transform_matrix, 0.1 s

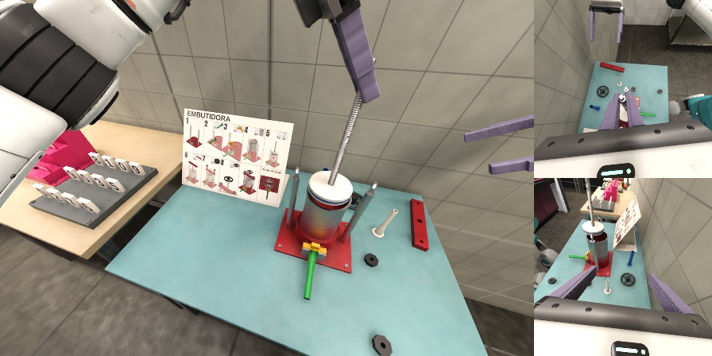R 506 -484 329, 28 77 -57, 94 -34 0, 122. L 460 -149 471, -3 -57 -82, -100 3 2, 14. Base. Camera 153 1 562, 73 2 -68, 3 -100 0
right matrix: 0.197 0.940 0.278 0.506 0.538 -0.340 0.771 -0.484 0.819 -0.002 -0.573 0.329; gripper: 0.122
left matrix: -0.013 -0.999 -0.035 0.460 -0.821 0.030 -0.571 -0.149 0.571 0.021 -0.820 0.471; gripper: 0.014
base: 0.000 0.000 0.000

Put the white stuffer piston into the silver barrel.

right matrix: 0.196 0.940 0.278 0.506 0.538 -0.340 0.771 -0.483 0.820 -0.002 -0.573 0.330
left matrix: -0.016 -1.000 -0.016 0.469 -0.816 0.022 -0.578 -0.156 0.578 0.004 -0.816 0.462; gripper: 0.000
